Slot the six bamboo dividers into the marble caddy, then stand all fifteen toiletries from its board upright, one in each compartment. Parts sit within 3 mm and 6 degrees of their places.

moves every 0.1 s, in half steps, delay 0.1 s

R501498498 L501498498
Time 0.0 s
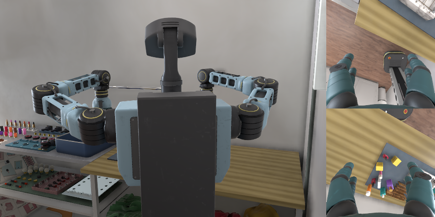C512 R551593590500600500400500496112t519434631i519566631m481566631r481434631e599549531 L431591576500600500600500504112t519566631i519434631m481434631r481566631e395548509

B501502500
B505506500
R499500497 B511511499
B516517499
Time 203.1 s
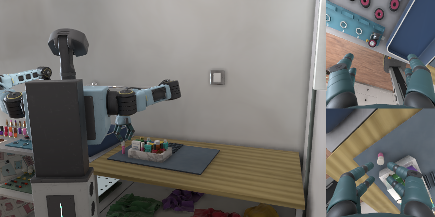C512 R444628645500600500585500553028t519478631i519522631m481522631r481478631e509557609 L330591671500600500600500500112t519566631i519434631m481434631r481566631e292547606

R501508498
R501518498
R501528498
R501532498
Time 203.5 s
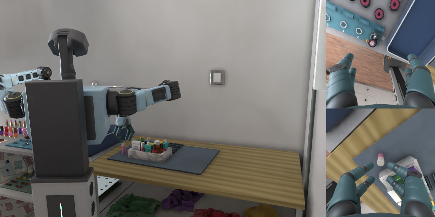C512 R444631645500600500585500553028t519478631i519522631m481522631r481478631e509558610 L330591671500600500600500500112t519566631i519434631m481434631r481566631e292547606

R501528498
R501520498t500506500i500494500m500495500r500506500
R501510498t500503500i500497500m500498500r500502500
R501506498t500505498i500492497m500493498r500508498
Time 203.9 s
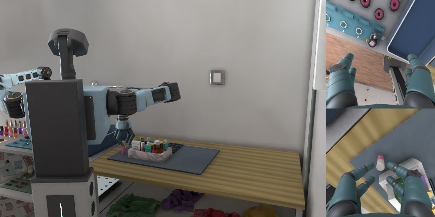C512 R444635645500600500585500553021t519482631i519519631m481520631r481481631e509560610 L330591671500600500600500500112t519566631i519434631m481434631r481566631e292547606

Rt500506500i500494500m500496500r500505500
Rt500504500i500496500
Rt500498501i500502501m500497501r500503501
Rm500497501r500504500
Ri500502500m500496500
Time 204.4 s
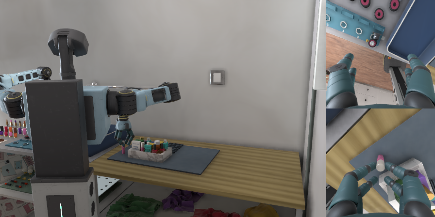C512 R444635645500600500585500553017t519483631i519516631m481515631r481486631e509560610 L330591671500600500600500500112t519566631i519434631m481434631r481566631e292547606

R501498498t500505498i500494498m500497498r500504498
R501486498t500509497i500487496m500492496r500509496
R501470498t500505500i500495500m500499500r500500501
R499442497t500502500i500496499m500498500r500502500e501474496
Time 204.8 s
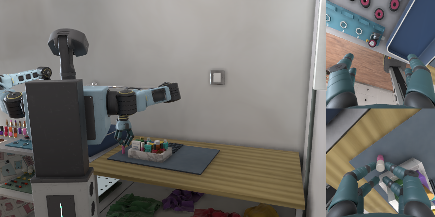C512 R444634645500600500585500553013t519485630i519514631m481509629r481493629e509559610 L330591671500600500600500500112t519566631i519434631m481434631r481566631e292547606

R501420498t500506498i500490496m500493498r500506498e505466491
R503414497t500509495i500484492m500487494r500513493e506464489
R509420493m500489495r500511495
R532432478500504500500t500511496i500484493m500489495r500511495
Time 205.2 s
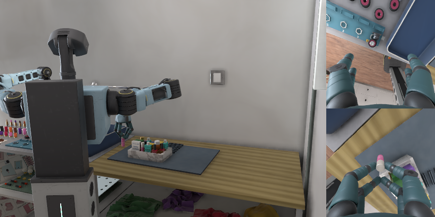C512 R444623645500600500585500553013t519486631i519514631m481507629r481495629e510555608 L330591671500600500600500500112t519566631i519434631m481434631r481566631e292547606

R559442462500508500500
R589452446500514500500
R608456434498516499500
R620462425498518499500
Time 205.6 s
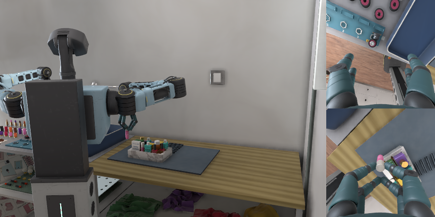C512 R455610639499600501588500548012t519486630i519514630m481506629r481495629e521554593 L330591671500600500600500500112t519566631i519434631m481434631r481566631e292547606

R622468424498518499500
R619476427499518497500
R611486431499516497500
R600500437497514497500e507548379
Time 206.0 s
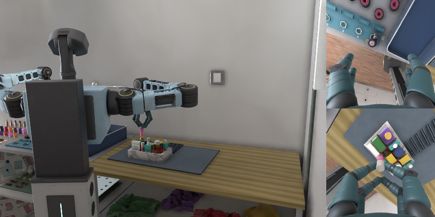C512 R477605626499600501592500538012t519486630i519514630m481506629r481495629e529562566 L330591671500600500600500500112t519566631i519434631m481434631r481566631e292547606

R587514445496514499500e496548396
R570532456498510499500
R551546466499508497500
R532558478
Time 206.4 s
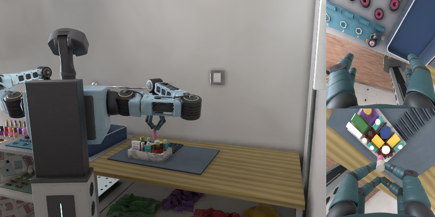C512 R492608617499600501595501532012t519486630i519514630m481506629r481495629e527569549 L330591671500600500600500500112t519566631i519434631m481434631r481566631e292547606

R515562489
R506550496
R501532496
R501516498
